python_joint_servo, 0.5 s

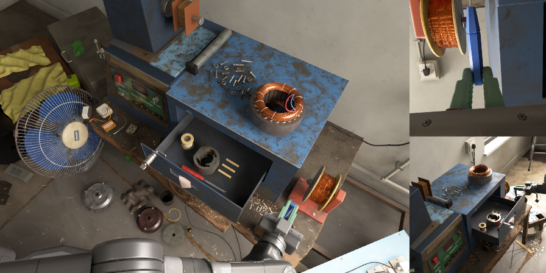R joints 94 98 26 102 49 -123, 175 -823 561, 69 -69 -24, 71 71 0, 12. Torso joints 340. Camera -27 -533 1340, 52 -10 -85, -18 -98 0
arm.servo_j([1.648, 1.710, 0.448, 1.777, 0.853, -2.146])
arm.gripper.move(0.012)
torso.move(0.340)

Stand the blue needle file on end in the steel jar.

arm.servo_j([1.645, 1.800, 0.351, 1.774, 0.846, -2.137])
arm.gripper.move(0.000)
